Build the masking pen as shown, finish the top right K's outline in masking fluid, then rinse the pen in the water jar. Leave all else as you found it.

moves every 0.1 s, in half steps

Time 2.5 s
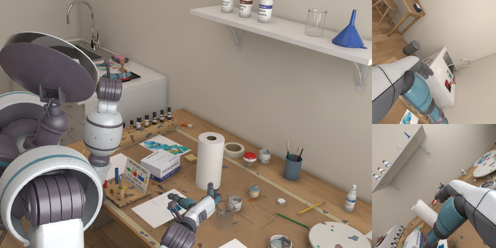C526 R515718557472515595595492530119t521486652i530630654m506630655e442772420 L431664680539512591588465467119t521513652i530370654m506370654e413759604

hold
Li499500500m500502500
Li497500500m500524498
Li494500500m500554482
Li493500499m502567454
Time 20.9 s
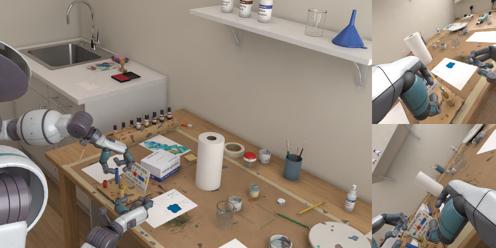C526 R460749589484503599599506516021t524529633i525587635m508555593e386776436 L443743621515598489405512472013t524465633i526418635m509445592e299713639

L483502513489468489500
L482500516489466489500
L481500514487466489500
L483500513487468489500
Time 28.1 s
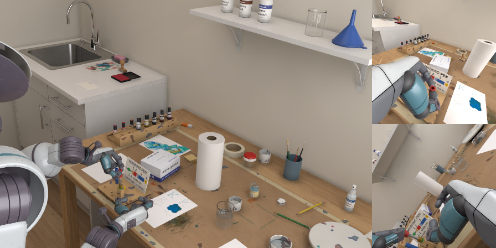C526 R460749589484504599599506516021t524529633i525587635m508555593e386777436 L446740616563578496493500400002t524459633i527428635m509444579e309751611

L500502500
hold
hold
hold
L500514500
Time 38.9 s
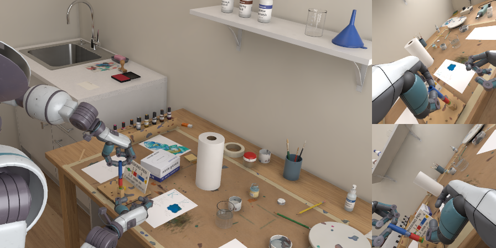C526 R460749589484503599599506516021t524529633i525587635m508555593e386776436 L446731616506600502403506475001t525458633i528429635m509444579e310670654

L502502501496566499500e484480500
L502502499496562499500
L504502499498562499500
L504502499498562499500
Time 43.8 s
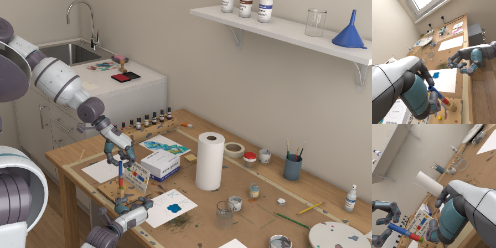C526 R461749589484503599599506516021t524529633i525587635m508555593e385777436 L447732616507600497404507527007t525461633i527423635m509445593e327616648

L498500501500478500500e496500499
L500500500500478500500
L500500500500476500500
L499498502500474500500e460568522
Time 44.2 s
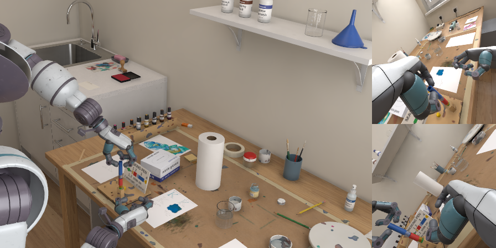C526 R461749589484503599599506516021t524529633i525587635m508555593e385777436 L447732616507600498401507508007t525461633i527423635m509445593e323621650

L497500503500460500500
L497502503502446499500
L499500502502438499500e505548511
L498498501502428499500
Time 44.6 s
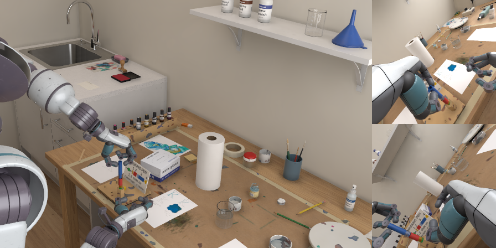C526 R460749589484504599599506516021t524529633i525587635m508555593e385777436 L446732616507600500404507474007t525461633i527423635m509445593e319634653

L498500499502416499500e566520504
Re500498500 L498502499502406499500
L497502497501400502500
L499500496503408503500e624500490
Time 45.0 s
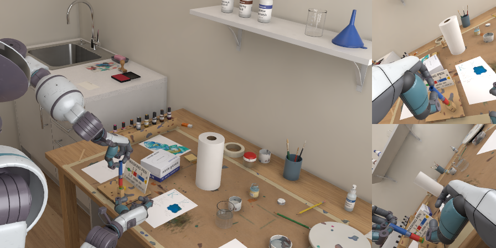C526 R460749589484503599599506516021t524529633i525587635m508555593e385777436 L445731617506600504450507414007t525461633i527423635m509445593e336637654

L496504495503426503500
L497500497503452503500
L498502499501478504500e539496491
L498502499501494504500
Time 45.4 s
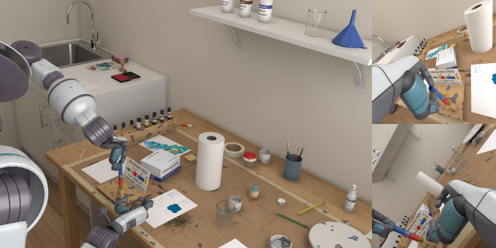C526 R460749589484503599599506516021t524529633i525587635m508555593e385777436 L445731616504600507478507403007t525461633i527423635m509445593e351638652

hold
hold
hold
Lt500499500i500502500
L500500500500498500500t499495500i500505500
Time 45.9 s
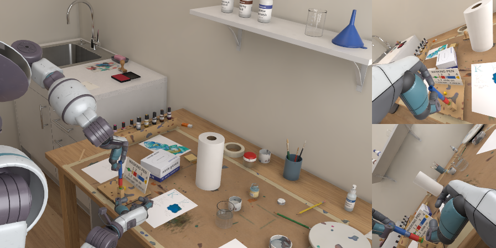C526 R461749589484504599599506516021t524529633i525587635m508555593e385776436 L445731616503600507477508403006t525461633i527423635m509445593e352638651

L500500500500500500500i500505500
Li501505500
Lt500500499i500502498
L500502500500502500500t501496498i501505497m500500497
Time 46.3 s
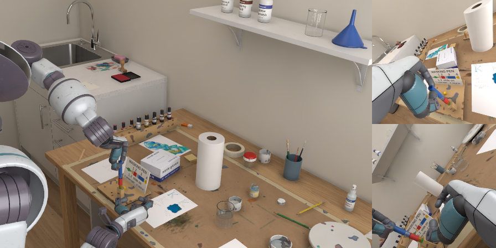C526 R460749589484503599599506516021t524529633i525587635m508555593e385776436 L445731616503600507477508403002t524459633i527427636m509445593e352638651

L502502499500524500500t501492496i501508495m500501496
L502500501500550500500t502491496e437496512
L501500504498574501500t502491496i502509496m500500496e404494512
L501500504498594499500m500500496e380496509
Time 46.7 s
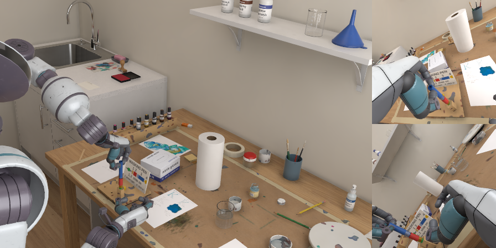C526 R461749589484503599599506516021t524529633i525587635m508555593e385777436 L446732616504600506446507416000t524458632i527428635m509446588e341637653

Re498498501 L502500501499600498500t501491497m500500496
L502500501499596498500m500500496
L504500501497584497500
L502502499495572497500m500500496e454476492
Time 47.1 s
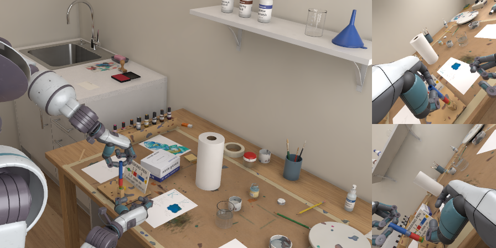C526 R460749589484504599599506516021t524529633i525587635m508555593e385777436 L446732616506600502405506470000t525457632i528428635m509446583e321635654

Re500500500 L502502499496566499500
L504500499498556499500m500499497
L504500501498540499500
L502502501498532499500e529446484
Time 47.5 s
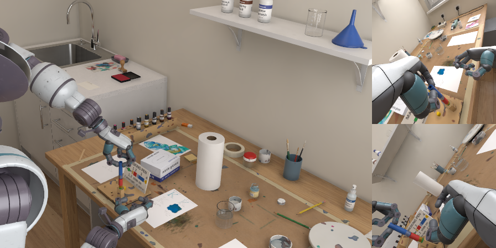C526 R460750589484504599599506516021t524529633i525587635m508555593e385776436 L447732616507600499401507510000t525457632i528428635m509445580e322623651

L502500501500528500500e526464489
L503500503500526500500e508500500
L504500501500528500500
L502502499500528500500
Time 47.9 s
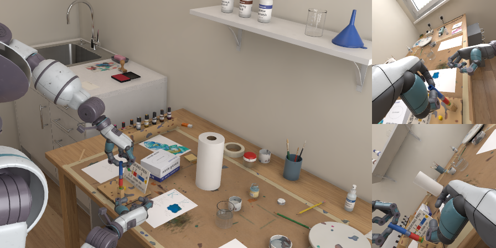C526 R460750589484504599599506516021t524529633i525587635m508555593e385777436 L447732616506600498405507531001t525457633i528428635m509445579e324622650

L500502500498532501500e469588523
Re500498500 L500500500498542501500
L500500500500550500500
L501500498499554498500
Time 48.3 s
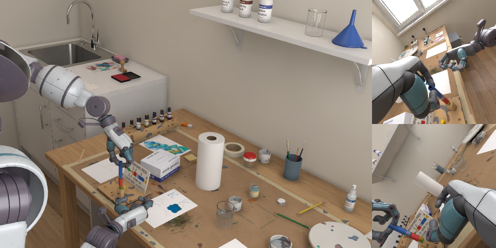C526 R460749589484503599599506516021t524529633i525587635m508555593e385777436 L447731616505600496419506558001t525457633i528428635m509445579e321639654

L501502496498564501500
L501502498498580501500e568548506
Re500500500 L503502497500594500500e594530501
L503502495501602502500
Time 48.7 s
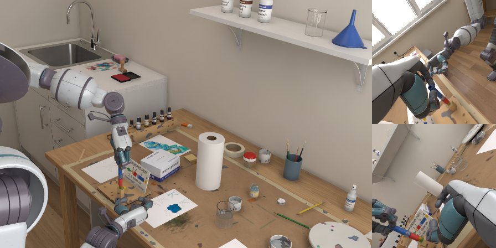C526 R460750589484504599599506516021t524529633i525587635m508555593e385777436 L447732615503600493463507593001t525457633i528428635m509445579e333650656

L501502496501604502500e621512487
L499504496501604504500
L497502497503604503500e613494474
L497502497503604503500e610482469
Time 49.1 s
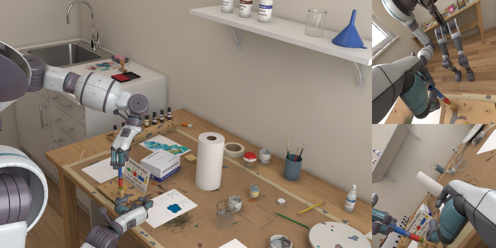C526 R460749589484504599599506516021t524529633i525587635m508555593e385776436 L447732614498600492530508595000t525457632i528428635m509445579e356652652

L498502499505604503500e599470466
Re502504499 L496502501505604503500e586474467
L496502501505598503500
L496502501505580503500e548484478
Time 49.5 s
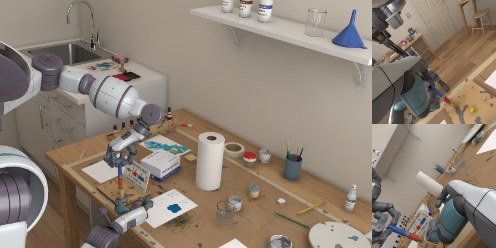C526 R461750589484504599599506516021t524529633i525587635m508555593e385777436 L445732613494600496592507539000t525457632i528428635m509445579e373648646

L499500502504556501500
L499500502504526501500
L499502502
hold
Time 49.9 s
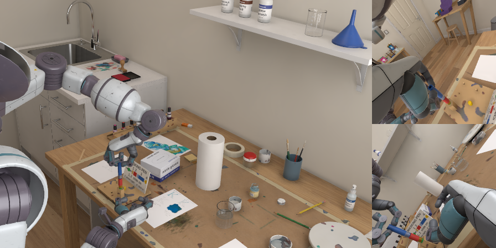C526 R460749589484503599599506516021t524529633i525587635m508555593e385777436 L445732614493600500599507516000t525457633i528428635m509445579e377646644

hold
Lt500495498i500505498
Lt500499500i500501500
Lt500501500i500499500
L500502500500498500500
L502502499500478500500t500501500i500499500
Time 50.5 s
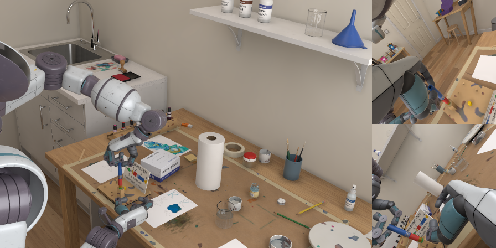C526 R460749589484503599599506516021t524529633i525587635m508555593e385777436 L445732614493600500598507518002t525459633i527426635m509445579e377646644

L502500501500452500500t500501500i500499500e482508509
L502500501500424500500t500503500i500498500e467508516
L502500501499406498500i500498500
L502500501498398499500e425514529
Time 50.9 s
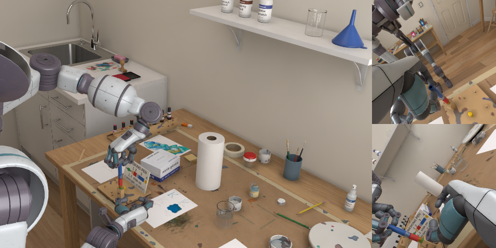C526 R461749589484504599599506516021t524529633i525587635m508555593e385777436 L446732614494600498577506563006t525461633i527425635m509445579e370648648

L503500503498396499500t499500500i500498500m500501505
L503498503498396499500i499499500m500500507e398502529
L503498503498396499500i499499500m500500507
L503496503499396498500m500500507e381492521
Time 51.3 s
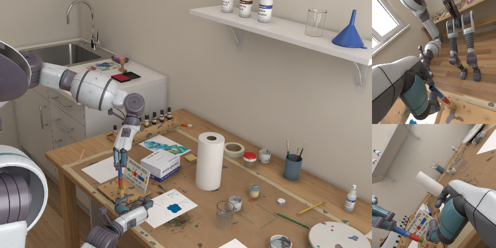C526 R461749589484503599599506516021t524529633i525587635m508555593e385776436 L447732614497600494511506599006t524461633i526423635m509445586e350649653

L499500502499396496500m499501506
L499498504499398496500e386480509
Re499506502 L499500504499402496500m500500503
L500496500499416496500
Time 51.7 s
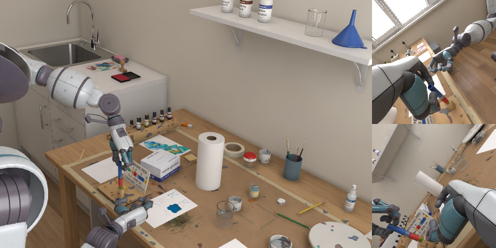C526 R460749589484503599599506516021t524529633i525587635m508555593e385777436 L447732615502600495433506574006t524461633i526423635m509446592e328644655

L500492500498434494500
L498504501499442498500
L501500502501448498500e497416482
L499496498501460498500
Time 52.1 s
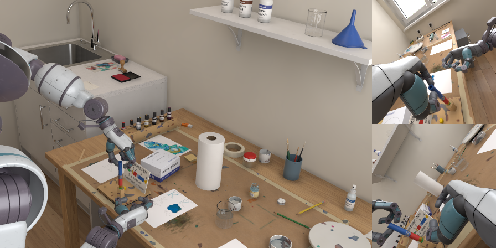C526 R460749589484503599599506516021t524529633i525587635m508555593e385777436 L447732616506600496409507541006t524461633i526423635m509446593e322631653

L499496498501472498500
L498500501502476499500e527430478
L498500501500476500500e524444481
L498500501500476500500e509470489
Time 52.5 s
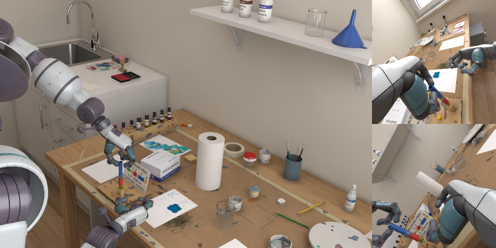C526 R461749589484503599599506516021t524529633i525587635m508555593e385776436 L447732616507600497403507523006t524461633i526423635m509446593e327616648

L498500499501476502500
L500500500500476500500
L501500502500474500500
L497500505500462500500
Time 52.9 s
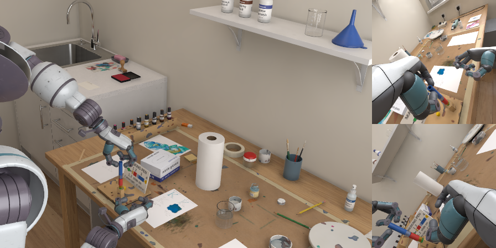C526 R460749589484504599599506516021t524529633i525587635m508555593e385777436 L447732616506600498400506503006t524461633i526423635m509446593e323623650

L499500502502446499500
L499500502502436499500e494558516
L498498501502428499500
L498498499502416499500e558520507
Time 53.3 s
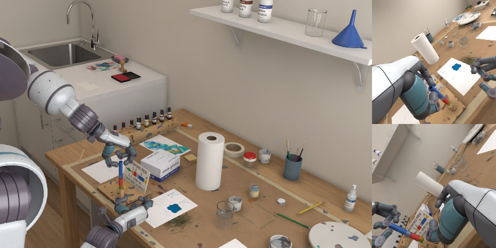C526 R460749589484504599599506516021t524529633i525587635m508555593e385776436 L446732616507600502411507454006t524461633i526423635m509446593e321636654

L495504497502406499500e596508500
L497500497502400501500
L499500496502406501500e627498487
L499502496503424503500
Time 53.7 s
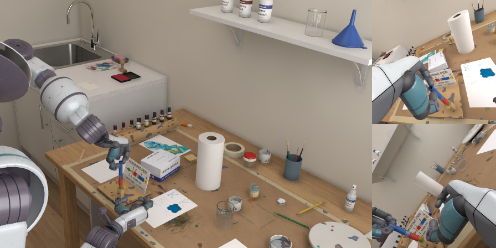C526 R461750589484504599599506516021t524529633i525587635m508555593e385777436 L446732616506600506462507408006t524461633i526423635m509446593e343637653

L497502497502450506500
L497500497501476504500
hold
hold
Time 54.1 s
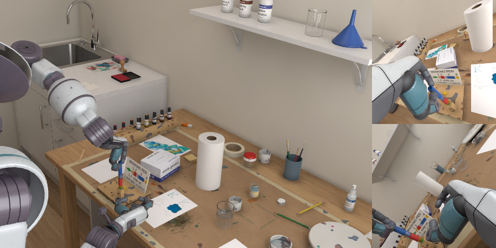C526 R460749589484504599599506516021t524529633i525587635m508555593e385777436 L445732616504600507478507403006t524461633i526423635m509446593e352638652

hold
hold
Lt500499500i500501500
L500500500500498500500t500495500i500505500
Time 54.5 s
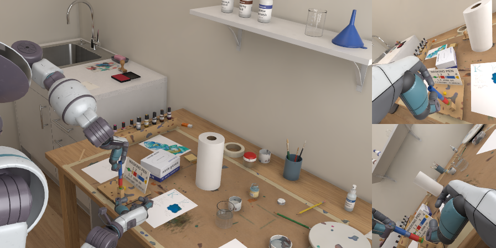C526 R461749589484504599599506516021t524529633i525587635m508555593e385777436 L445732616503600507477507403005t524461633i526423635m509446593e352638651

L500500500500500500500
Li500505500
Lt501500500i500501499
L500502500500502500500t501497498i501505497m500500497
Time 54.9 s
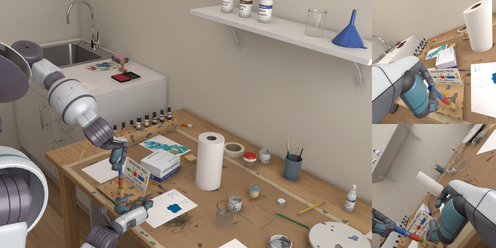C526 R460749589484503599599506516021t524529633i525587635m508555593e385777436 L445732616503600507477507403002t524458633i527426636m509446593e352638651

L501502502500522500500t501493496i501508495m500501496e473492506
L501500502500550500500t501492496i502508496
L501500502500576500500t501491497i502508497m500500496e406490512
L501502504498594501500m500500496
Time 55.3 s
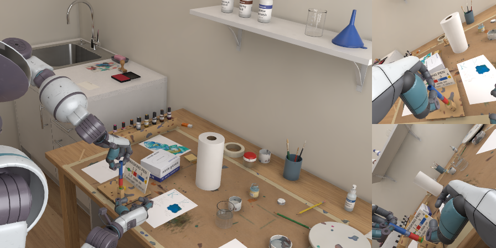C526 R460750589484504599599506516021t524529633i525587635m508555593e385776436 L446732616504600506439507421000t524457632i528428635m509446588e341636653

L503500503498598499500m500500496e376502508
L503500503497596497500m500500496e392496501
L502500501497586497500e428484493
L502500499497572497500m500500496
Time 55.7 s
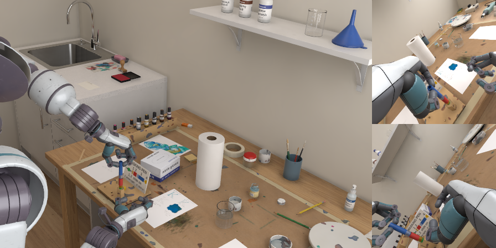C526 R460749589484504599599506516021t524529633i525587635m508555593e385777436 L446732616506600502405506470000t524457633i528428635m509446583e321634653

L504502499498564499500e489458491
L504500501498556499500m500499497
L504500501498540499500e526434482
L502502501498530499500
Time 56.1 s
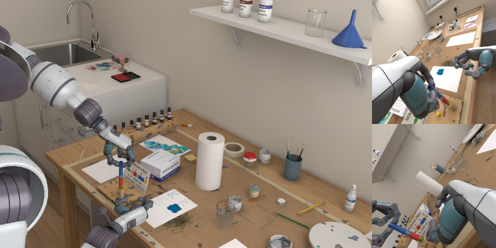C526 R460750589484504599599506516021t524529633i525587635m508555593e385776436 L447732616507600499401507510000t524457633i528428635m509445580e322623651

L501500502498526501500t502491496m500499499e533448483
L503500503500526500500
L504502501500526500500
L502502499499526498500
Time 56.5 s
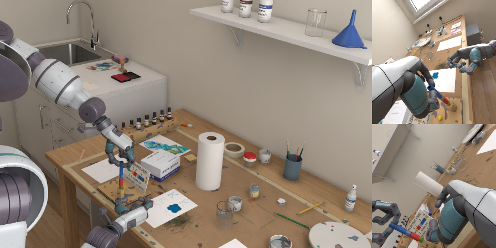C526 R461749589484503599599506516021t524529633i525587635m508555593e385776436 L447732616506600498405506529001t524457633i528428635m509444579e326619649

L498500501498526499500
L501500502500536500500
L502500499500548500500
L501500498498554501500e510574514
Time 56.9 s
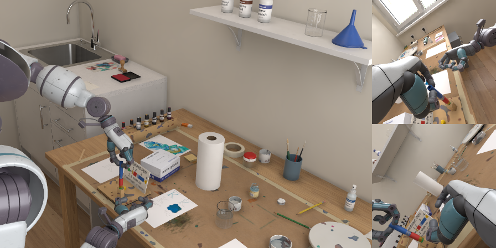C526 R460749589484504599599506516021t524529633i525587635m508555593e385776436 L447732616505600496419506558001t524457633i528428635m509444579e321637654

L501500498498558499500
L501500498500574500500e550546507
L501502498500590500500
L503502495500598500500
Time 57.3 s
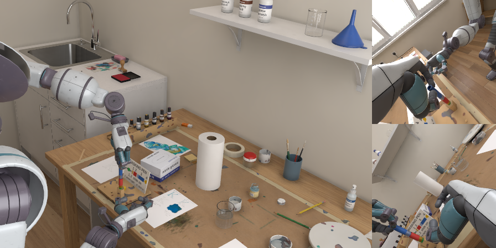C526 R460749589484504599599506516021t524529633i525587635m508555593e385777436 L447732615503600493465508593001t524457633i528428635m509444579e331649656

L501502496501600502500e612526491
L499502496501602504500
L499500496503602503500e616500478
L499502496503604503500e615490472
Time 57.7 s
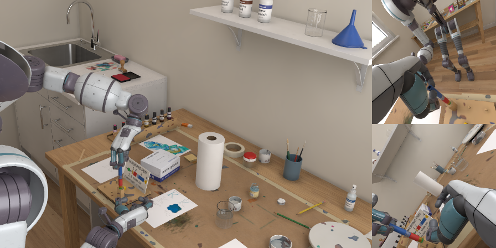C526 R461749589484504599599506516021t524529633i525587635m508555593e385776436 L446732614498600493539507592001t524457633i528428635m509444579e353653653

L498500499503604503500e607474468
L496502501505604503500e595474467
L496500501505602503500e578474468
L496500501505588503500
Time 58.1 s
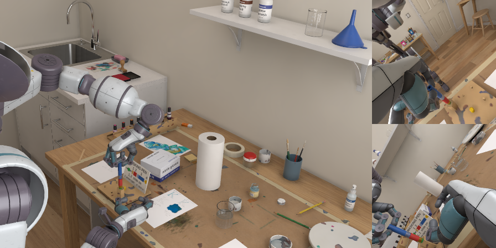C526 R461749589484503599599506516021t524529633i525587635m508555593e385776436 L445732614494600496592507540000t524457633i528428635m509444579e372649647

L499500502504570501500
L497504503504542501500e522488490
hold
hold
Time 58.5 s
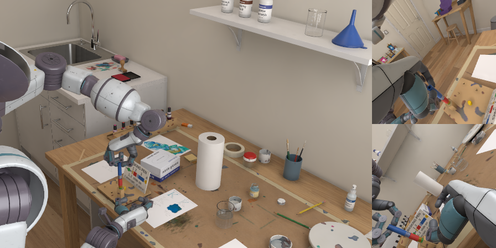C526 R460749589484503599599506516021t524529633i525587635m508555593e385777436 L445732614493600499599507515000t524457633i528428635m509444579e376646645

L501500502502500501500
Lt502492497i500507497
Lt501497499i500503499
L500500500500498500500t500501500i501500500
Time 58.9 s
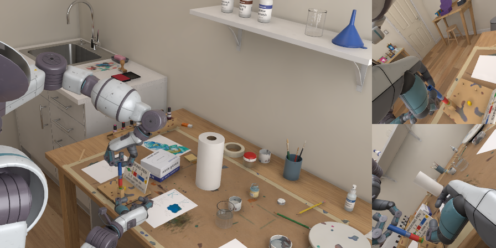C526 R461749589484503599599506516021t524529633i525587635m508555593e385777436 L445732614493600500599507515001t524457633i527428635m509444579e377646644

L500500500500500500500i501499500
Lt500501500
L500502500500482500500t500501500i499499500
L502502499500456500500t500502500i499498500
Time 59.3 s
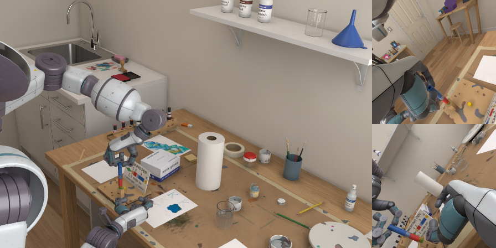C526 R461749589484503599599506516021t524529633i525587635m508555593e385777436 L445732614493600499596507525003t524459633i528426636m509444579e376647645

L502500501500430500500t500503500i499497500e469514515
L502500501500410500500e450512522
Re500500500 L502500501500398500500t501501500m500501506e431512528
L502500501498396499500m500502509e417514530
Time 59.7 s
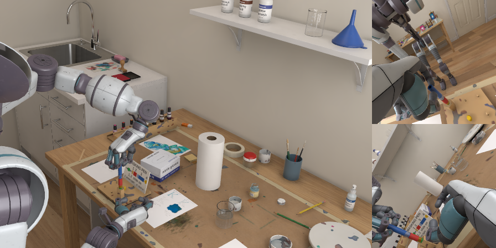C526 R461750589484504599599506516021t524529633i525587635m508555593e385777436 L446733614493600497567507574007t524461633i527423636m509445580e366650649

L505494503499396496500m500502509e404504529
L501502504498396499500i499499500m500500507e389502527
L501498504497396497500m500499505
L501496504499396496500e382494516
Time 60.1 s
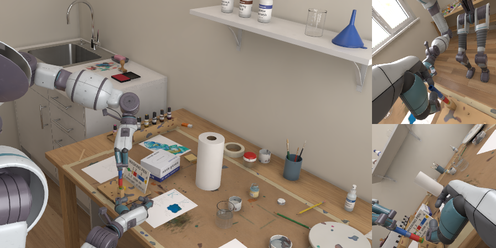C526 R461749589484504599599506516021t524529633i525587635m508555593e386777436 L447732615499600494486506599007t525461633i526422636m509446591e345650654

Re498500501 L499500502499398496500e386482509
L499498502499400496500m500500501
Re498496501 L501496502499414496500e418462496
L498500501499432496500
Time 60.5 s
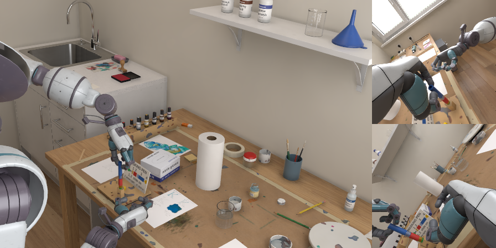C526 R460749589484503599599506516021t524529633i525587635m508555593e386777436 L447732616503600495426506568007t525461633i526422636m509446592e325644655

L500498500499442496500e470446490
L500500500499446498500
L499498498501458498500
L499498498501468498500e517424481
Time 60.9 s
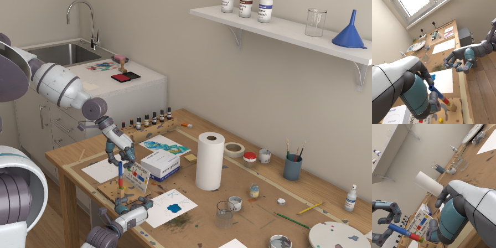C526 R460749589484503599599506516021t524529633i525587635m508555593e385777436 L447732616506600496407507537007t525461633i526422636m509446593e322630652

L498500501502474499500
L498500501502476499500e527432478
L498500501500474500500e511464489
L498500499499474502500
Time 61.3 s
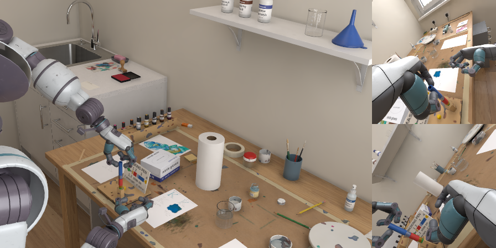C526 R461749589484503599599506516021t524529633i525587635m508555593e385777436 L447732616507600497402507519007t525461633i526422636m509446593e326617649

L500498500500474500500
L499502502502472499500e460572522
L497500505502460499500
L497500503500446500500
